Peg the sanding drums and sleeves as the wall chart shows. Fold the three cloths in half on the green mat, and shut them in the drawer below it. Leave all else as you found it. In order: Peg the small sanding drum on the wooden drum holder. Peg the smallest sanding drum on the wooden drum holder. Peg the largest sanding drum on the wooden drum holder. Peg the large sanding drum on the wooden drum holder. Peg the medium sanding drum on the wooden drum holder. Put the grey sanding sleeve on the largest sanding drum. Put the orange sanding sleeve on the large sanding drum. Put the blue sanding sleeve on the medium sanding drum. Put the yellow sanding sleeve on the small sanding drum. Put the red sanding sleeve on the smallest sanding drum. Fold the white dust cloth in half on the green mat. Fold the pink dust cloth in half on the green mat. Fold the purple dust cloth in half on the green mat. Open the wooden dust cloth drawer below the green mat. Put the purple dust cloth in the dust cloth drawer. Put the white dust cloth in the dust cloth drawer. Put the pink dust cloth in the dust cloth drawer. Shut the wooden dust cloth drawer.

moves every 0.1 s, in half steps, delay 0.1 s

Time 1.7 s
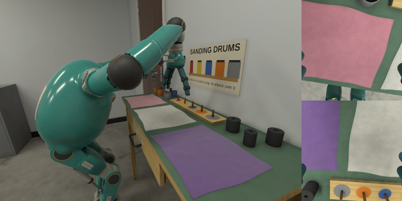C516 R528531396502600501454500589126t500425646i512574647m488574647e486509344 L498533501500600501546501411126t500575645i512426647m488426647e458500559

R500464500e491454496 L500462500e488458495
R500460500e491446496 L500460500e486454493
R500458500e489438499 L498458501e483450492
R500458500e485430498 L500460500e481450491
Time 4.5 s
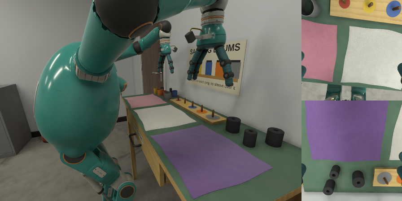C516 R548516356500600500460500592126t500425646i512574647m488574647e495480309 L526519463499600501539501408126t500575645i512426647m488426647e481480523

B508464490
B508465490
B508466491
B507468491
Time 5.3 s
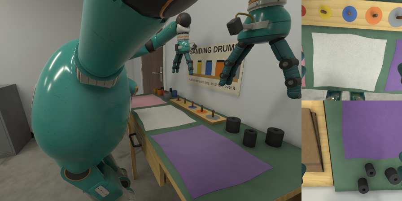C516 R561516326500600500465500594126t500425646i512574647m488574647e506480281 L544519434499600501534501406126t500575645i512426647m488426647e503480495

B503485496
B503489497
B502494498
hold
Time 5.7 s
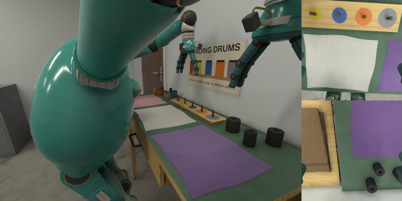C516 R564516319500600500466500594126t500425646i512574647m488574647e508480274 L548519428499600501533501406126t500575645i512426647m488426647e508480488

hold
hold
hold
hold
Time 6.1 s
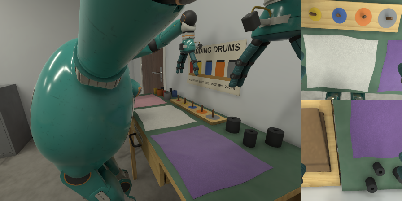C516 R563516320500600500466500594126t500425646i512574647m488574647e508480274 L548519428500600501533501406126t500575645i512426647m488426647e508480488

hold
hold
L498500507500496500500t500495500i500505500m500505500
L495502514500490500500t500488500i500512500m500512500e491488513
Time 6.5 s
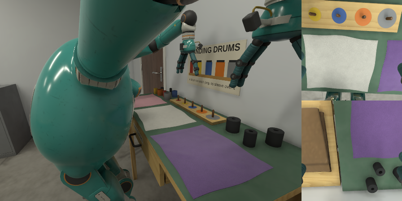C516 R564516320500600500466500594126t500425646i512574647m488574647e508480274 L548519428499600501534501406126t500575645i512426647m488426647e508480488

L492504523500482500500t500488500i500512500m500512500e482478526
L488506534500476500500t500490500i500511500m500511500e474472534
L487508545500468500500t500493500i500511500m500511500e468476542
L485506552500464500500t500495500i500511500m500511500e466484544
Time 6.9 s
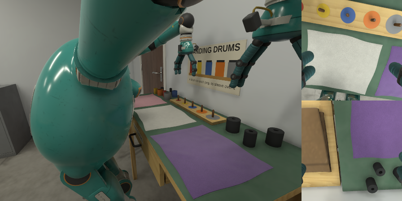C516 R564516320500600500466500594126t500425646i512574647m488574647e509481274 L546520434499600501547501412104t500561646i512441647m488441647e505477493

L483510554498462501500t500495500i500511500m500511500
L485512554500462500500t500494500i500511500m500511500
L485510552500462500500t500492500i500511500m500511500
L483508552500462500500t500492500i500511500m500511500
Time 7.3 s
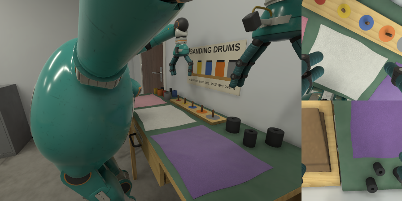C516 R564516320500600500466500594126t500425646i512574647m488574647e508480274 L543522446500600501570501429084t500554646i512454647m488454647e498475503

L483508552500464500500t500491500i500510500m500510500
L483508554500464500500t500491500i500505500m500505500
L485510554500462500500t500491500i500504500m500504500
L485510552500462500500t500491500
